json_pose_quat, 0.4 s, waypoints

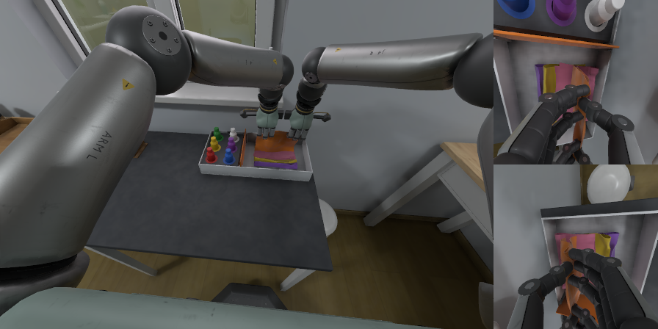R 698 -139 129, 26 0 -97, -97 -1 -26, 0, tips 0 -13 143, 23 -1 143, 0 3 147, -23 -8 143. L 697 -20 129, 26 1 -97, 97 0 26, 0, tips 0 13 142, 23 10 142, 0 -3 146, -23 8 143. Base. Head 5 48. Camera 135 6 569, 66 6 -75, 9 -100 0
{"right": {"position": [0.698, -0.139, 0.129], "rotation": [0.091, -0.705, 0.697, -0.093], "gripper": 0.000, "thumb": [0.000, -0.013, 0.143], "index": [0.023, -0.001, 0.143], "middle": [0.000, 0.003, 0.147], "ring": [-0.023, -0.008, 0.143]}, "left": {"position": [0.697, -0.020, 0.129], "rotation": [0.090, 0.701, 0.701, 0.094], "gripper": 0.000, "thumb": [0.000, 0.013, 0.142], "index": [0.023, 0.010, 0.142], "middle": [0.000, -0.003, 0.146], "ring": [-0.023, 0.008, 0.143]}, "base": [0.000, 0.000, 0.000], "head": [0.086, 0.838]}

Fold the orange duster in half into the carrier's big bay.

{"right": {"position": [0.687, -0.139, 0.116], "rotation": [0.086, -0.704, 0.699, -0.089], "thumb": [0.000, 0.000, 0.137], "middle": [0.000, -0.011, 0.141], "ring": [-0.023, -0.010, 0.141]}, "left": {"position": [0.686, -0.019, 0.116], "rotation": [0.087, 0.702, 0.701, 0.090], "thumb": [0.000, 0.002, 0.137], "index": [0.023, 0.010, 0.141], "middle": [0.000, 0.008, 0.141], "ring": [-0.023, 0.011, 0.141]}}
